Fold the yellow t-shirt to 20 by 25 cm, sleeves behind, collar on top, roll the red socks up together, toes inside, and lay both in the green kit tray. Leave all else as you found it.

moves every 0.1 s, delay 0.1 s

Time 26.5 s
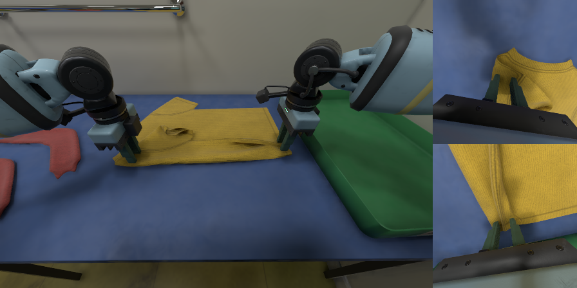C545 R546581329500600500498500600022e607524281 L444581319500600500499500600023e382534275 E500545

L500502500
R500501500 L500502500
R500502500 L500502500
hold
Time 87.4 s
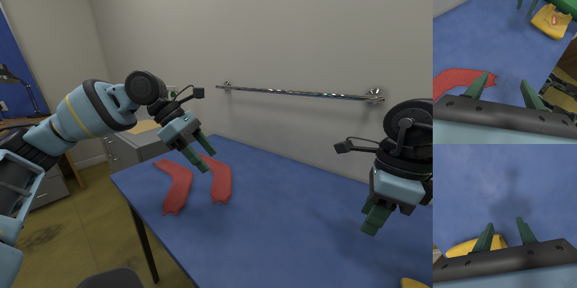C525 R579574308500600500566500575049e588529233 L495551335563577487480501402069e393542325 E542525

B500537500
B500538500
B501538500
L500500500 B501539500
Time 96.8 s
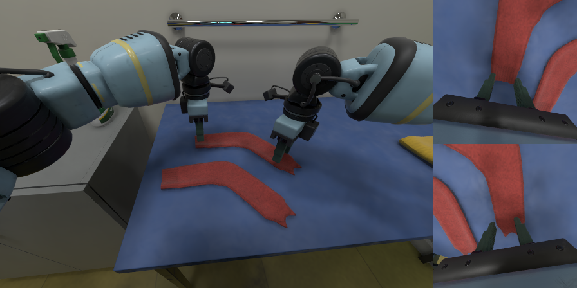C542 R543579325500600500569500572040e610528286 L487577346500600500510500400040e436528289 E495542

R501502500500501500500 L501504502
hold
hold
hold
R500501501 L500502500
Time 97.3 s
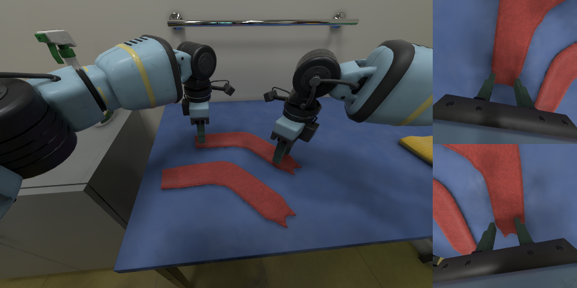C542 R544580325500600500570500571040e610528285 L487578347500600500510500400040e437529289 E495542

R502504503 L500505500
R503507504 L500507500
R503507504 L500507500
R503507504 L500508500
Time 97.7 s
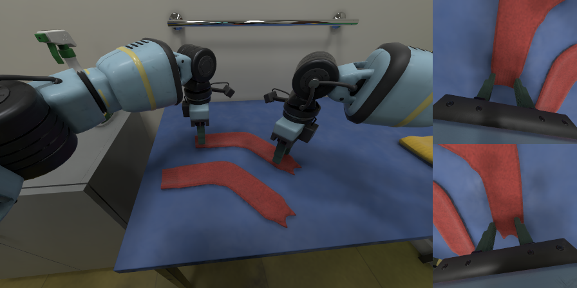C542 R544582326500600500570500571040e610529285 L487580347500600500510500400040e436530289 E495542

R503508504 L500508500
R503507504 L500507500
R501504502 L500504500
R500503500 L500503500
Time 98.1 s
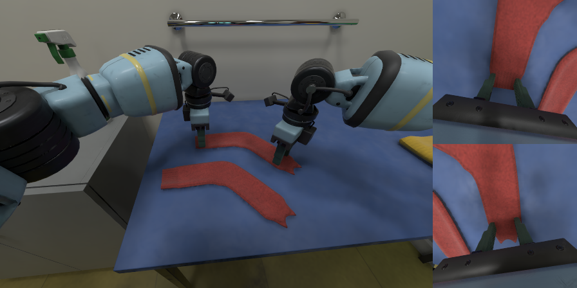C542 R546585327500600500570500571040e610531286 L487583347500600500510500400040e436532289 E495542

R500503500 L500503500
R500503500
R500503500
hold
hold
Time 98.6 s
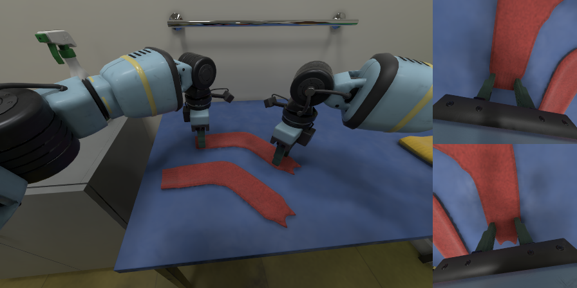C542 R545586327500600500570500571039e610531286 L487584347500600500510500400040e436532289 E495542

hold
hold
R500503500500500500494 L500503500499500500493
hold
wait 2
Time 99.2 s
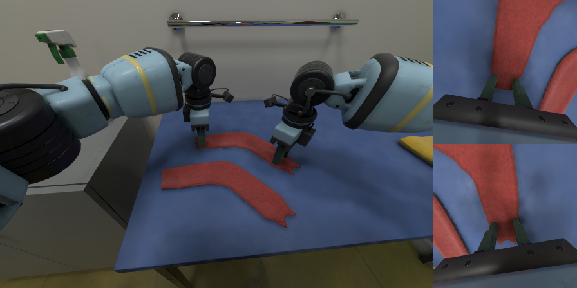C542 R545586327500600500570500571034e610531286 L487584347500600500510500400034e436532289 E495542

R501503500500500500495 L500503501500500500495
hold
hold
L500503500
R500503500499500499494 L500503500500500500494
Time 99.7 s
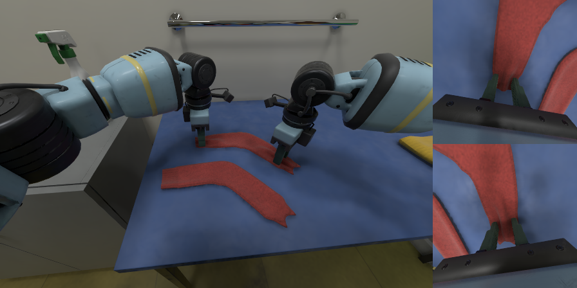C542 R546586327499600501570500571029e611531286 L487584347500600500510500400029e436532289 E495542

hold
hold
hold
R500502501500500500494 L500503501500500501494
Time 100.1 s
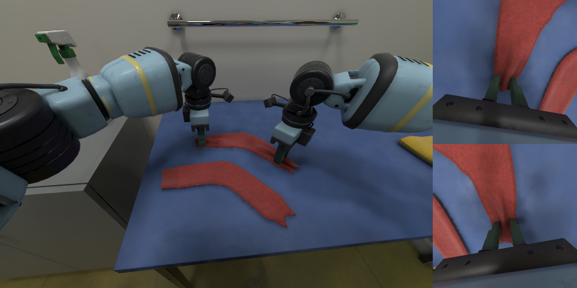C542 R546586327500600500570500571023e610531286 L487584347500600500510500400023e436532289 E495542

hold
R500503500 L500503500
R500503500
R500503500500500500495 L500503500500500500495
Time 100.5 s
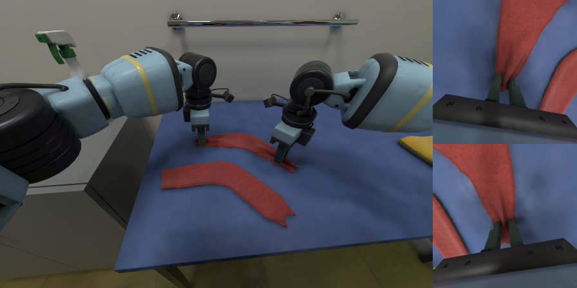C542 R545586327500600500570500571017e610531286 L487584347500600500510500400017e436532289 E495542

hold
hold
hold
R501503500499500500494 L500503501499500500494
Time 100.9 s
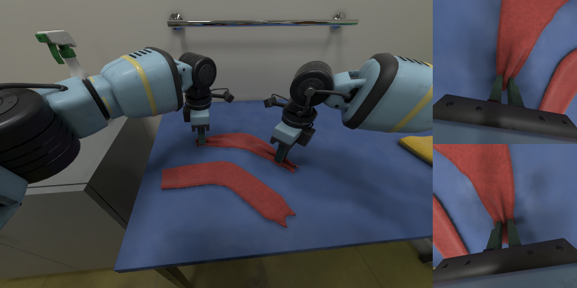C542 R545586327500600500570500571012e610531286 L487584347500600501510501400012e436532289 E495542

R501503500499500500494 L500503501499500500494
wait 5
L500504500
hold
L500503500
hold
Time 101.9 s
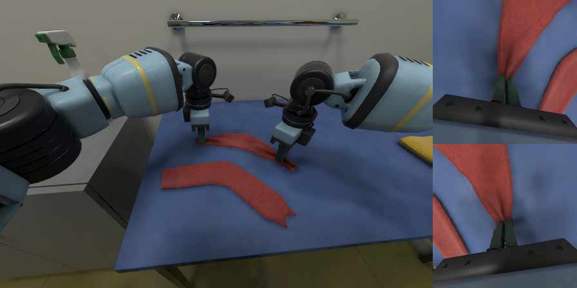C542 R546586327500600500570500571004e610531286 L487584347500600500510500400004e436532289 E495542

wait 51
R500500500 L500501500
R500497499 L499497499
R499493498 L499493498
R498489497500499500500 L498489497
R498486496 L498487495
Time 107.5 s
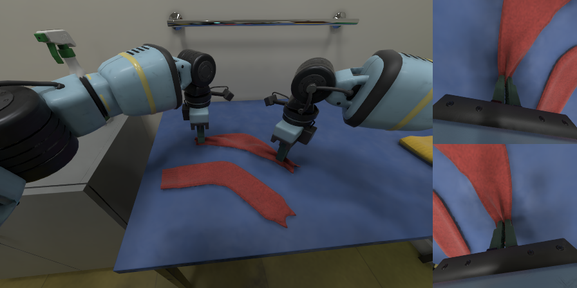C542 R545583327500600500570500571004e610530286 L487582346500600500510500400004e436531289 E495542

R498485495 L497486494500499500500
R497485493500499500500 L496485492
R496485491 L495484491500499500500
R495484489 L495484489
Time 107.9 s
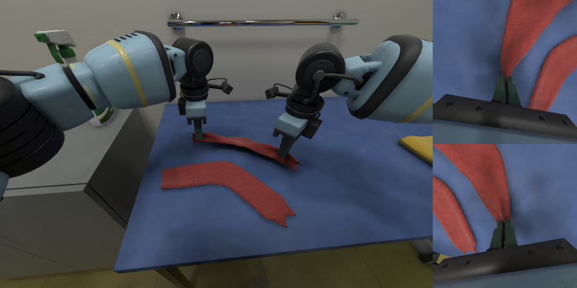C542 R544577324500600500569500572004e610528285 L486575343500600500511500401004e432528288 E495542

R494485488500499500500 L493484487
R493486486 L492485484500499500500
R493487485 L491487483
R492489483500499500500 L491490481499499500500e480491495
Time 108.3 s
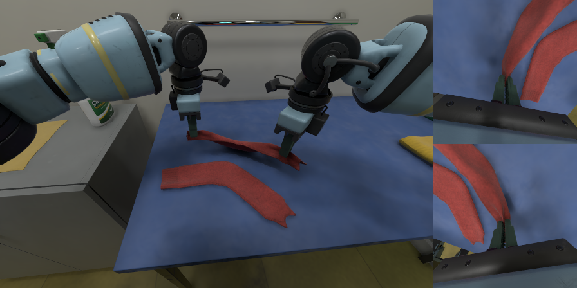C542 R541571319500600500568500573004e610525285 L483569337500600500512500401004e426525287 E495542

R492492482e499495499 L491492480499499500500e480491494
R491495481500499499500e499493499 L490495479
R491498481 L489498478500499500500
R491501482500499500500 L489500479500499500500
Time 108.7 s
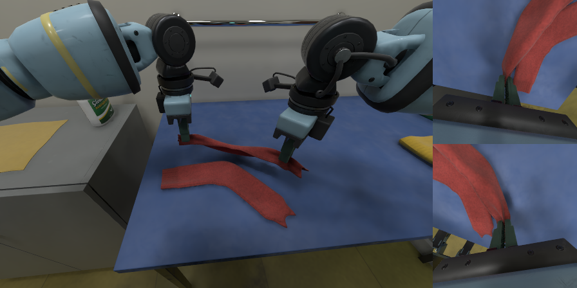C542 R538568311500600500567499574004e609522284 L478566328500600500513500401004e417522285 E495542

R491504482 L490504480
R492507483499499500500 L491507481499499500500
R492509484 L491509482
R493511485500499500500 L492511483500499500500
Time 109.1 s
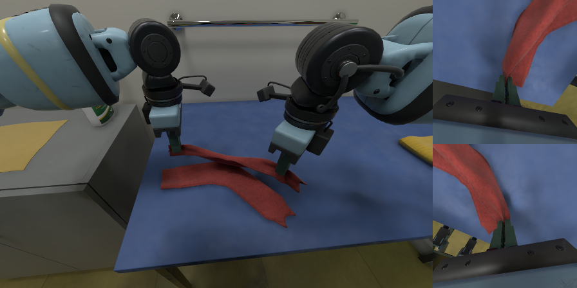C542 R534570303500600500566500575004e608522285 L474568320500600500515500401004e409522282 E495542

R494513487500499500500 L493513485500499500500
R495514490500499500500 L494514488
R496515491500499500500 L495515490499499500500
R497515493500499500500 L496514492
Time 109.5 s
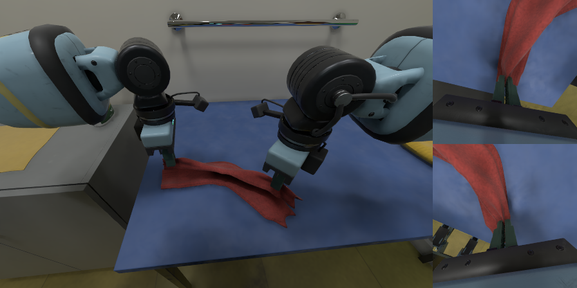C542 R532575298500600500565500576004e607524286 L471573314500600500516500401004e403525280 E495542

R497514494 L497513493
R498512496e500502501 L497512495
R498511497500499500500 L498512496500499500500
R499509498 L499510497
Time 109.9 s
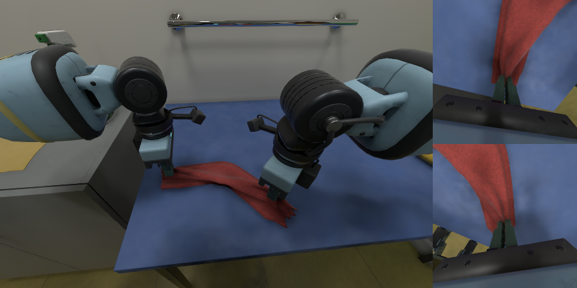C542 R530581296500600500565500576004e607526287 L470579311500600500516500401004e400528279 E495542

R499508498 L499508498e498500499
hold
hold
hold
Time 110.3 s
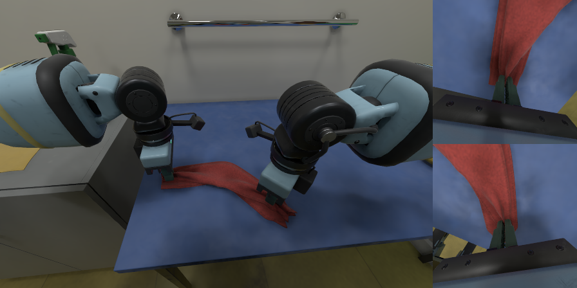C542 R530583295500600500564500577004e606527287 L470582310500600500517500401004e399528279 E495542

R500501500500500500512 L500501500500500500512
R500502500500500500526 L500502500500500500526
R500502500 L500502500
R500501500500500500524 L500501500500500500518
hold
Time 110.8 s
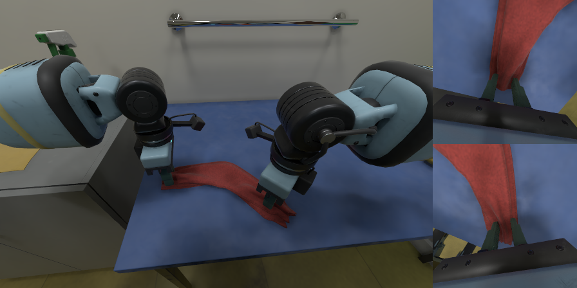C542 R530584295500600500564500577030e606527288 L470582311500600500517500401030e399528279 E495542

hold
hold
R500499500 L500499500
R500496500 L500496500
R500491500 L500492500
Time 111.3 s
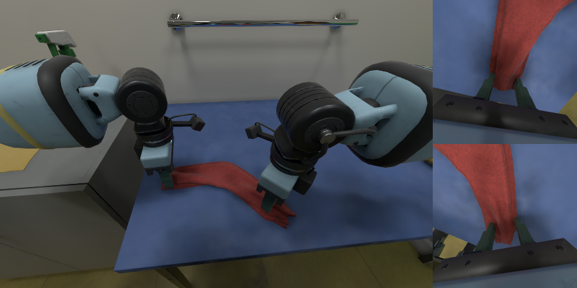C542 R530584295500600500564500577042e606527287 L470582310500600500517500401042e399528279 E495542

R500487500 L500487500
R500484500 L500483500
R499486501500498500500 L499483499501499498500
R497490502500497500500 L498484498501498495503
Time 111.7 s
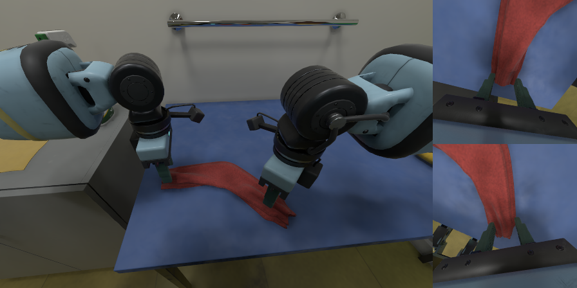C542 R530578295500600500564500577042e606525287 L470576310500600500517500401042e399526279 E495542

R494492503500496500500 L497484498501498494500
R493492503500495500500 L497484497501498493500
R493492503500495500500 L496484497502497493500
R491493504500495500500 L495484496502497493503
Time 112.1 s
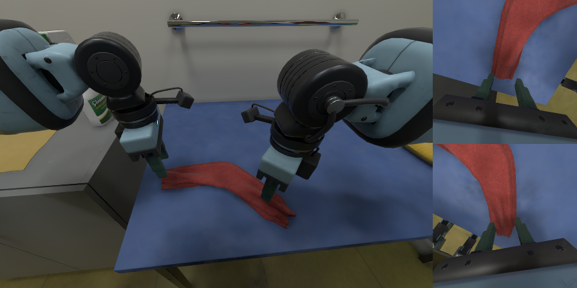C542 R528574296500600500559500581042e604523288 L468569309510599502521500402045e395525276 E495542

R489493504500495500500 L494483496502497493500e485495488
R488494504500494500500 L493484496501497492500e484493486
R487496505500494500500 L492485496501497492500e483495485
R486498506500494500500e487497505 L491486496502497492504e482496484
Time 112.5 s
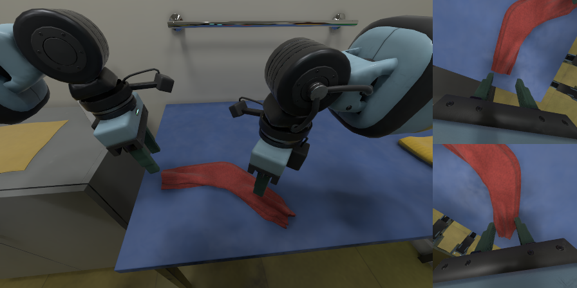C542 R523572298500600500552500585042e600522290 L466563308520598506525500403048e388523271 E495542

R483499506500492500500 L490486496503496492500e482493481
R480499506500489501500 L489486495503496493500e481490478
R475500507500488501500 L487488495503495493500e482491477
R472500509500488500500 L487487495503495493505e481494476
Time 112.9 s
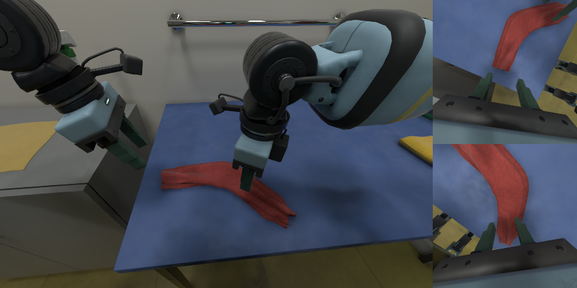C542 R515571301500600500540500592042e593521293 L461556306531595511530501405052e380520262 E495542

R468501509500488500500 L485487495503495493500e481498476
R466501509500488500500 L483488495503495493500e482501476
R465501509500488500500 L482488495503495493500e482505476
R465501509500488500500 L482488495503495493504e483508477
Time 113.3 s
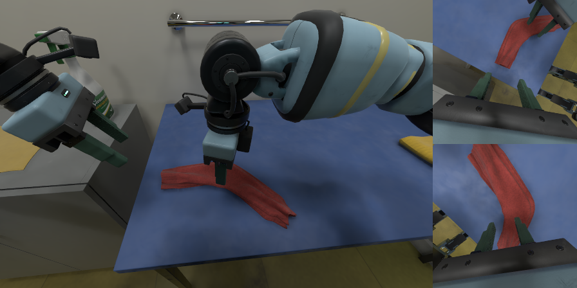C542 R501571305500600500523500597042e579521297 L454551303539590518538502408057e372518252 E495542

R466501509501489500500 L481489494503495493500e483507474
R467502508501489501500 L480490494503495494500e484508474
R469502507500488501500 L479490494503496494500
R471502506500488500500 L479491495503496494504
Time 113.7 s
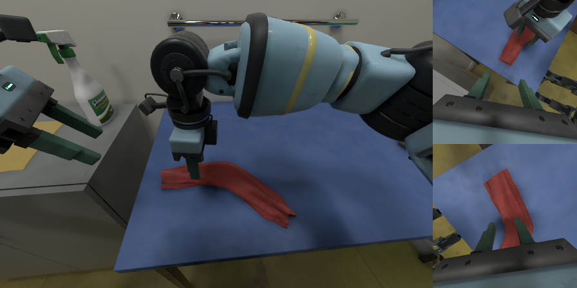C542 R487572308500600500506500600042e565522298 L446546301546585526545503411061e365522241 E495542

R475502506500489500500 L478492495503495493500
R478502505500490500500 L478493494503495494500e488516475
R483503504501492501500 L478493494503496494500e490516476
R486505502501494501500 L478494494502496494503
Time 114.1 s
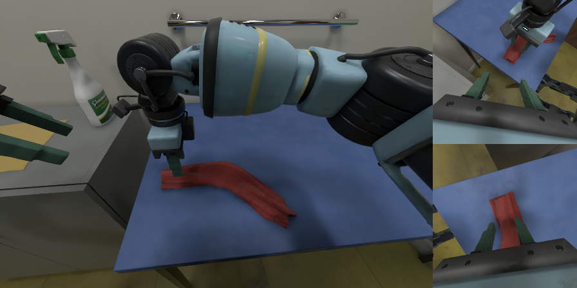C542 R476573311500600499489501599042e553524298 L437542298552579533551502414065e359528230 E495542

R489508502500496500500 L479495495502496495500
R490511502500498500500 L479496495502496495500
R492512501500498500500 L479497495503497495500
R494511501 L481497495502497496500
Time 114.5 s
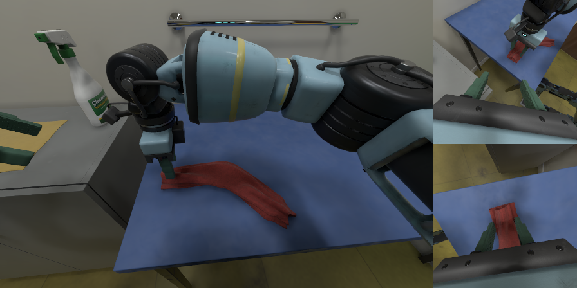C542 R472577312500600500484500599042e548526298 L427540296556573539556501417068e356533220 E495542

R496507500500499500500 L489498497501498497500
L497500500500499499503
L500500500500500500500
L500500500
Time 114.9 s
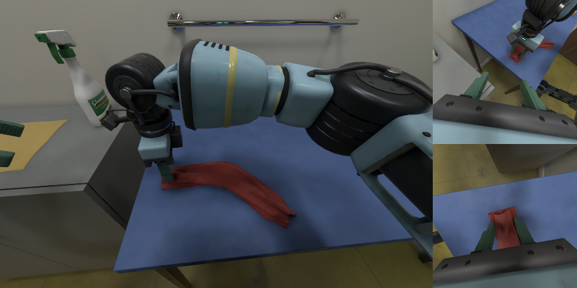C542 R470579312500600500483500598042e546527298 L423540295558571541558500419071e355535214 E495542

hold
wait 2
R500502500
R500507500
R499510499
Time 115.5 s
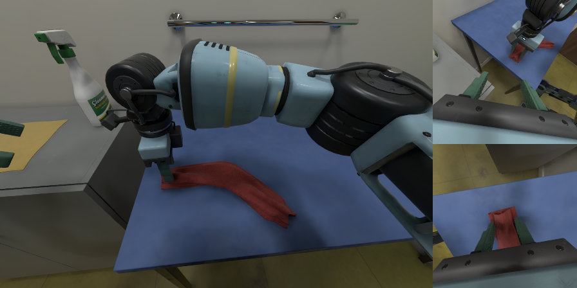C542 R470579312500600500483500599042e546527298 L423540295558571541558500419071e355535214 E495542

R499511499
R499510499
R499510499
R499509499
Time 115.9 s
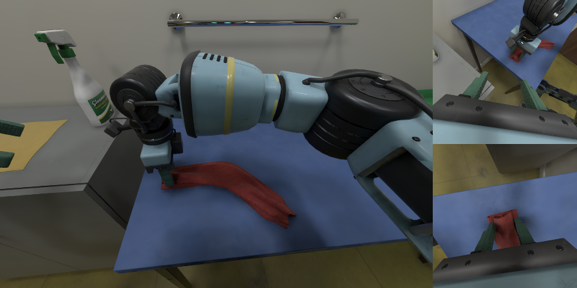C542 R470584311500600500483500598042e546530298 L423540295558571541558500419071e355535214 E495542

R499506499
R500505499
R500504500
hold
R500503500
